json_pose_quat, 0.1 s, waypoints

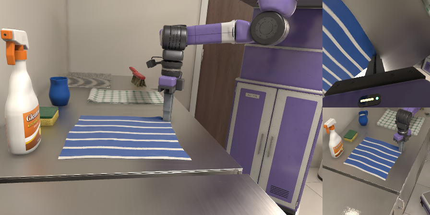R 645 -208 913, 0 0 -100, -96 -28 0, 4. Camera 1330 208 1182, -81 -52 -28, -56 83 8
{"arm": {"position": [0.645, -0.208, 0.913], "rotation": [0.001, -0.800, 0.600, -0.001], "gripper": 0.004}}

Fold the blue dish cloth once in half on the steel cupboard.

{"arm": {"position": [0.650, -0.206, 0.920], "rotation": [0.000, -0.801, 0.598, -0.002], "gripper": 0.000}}
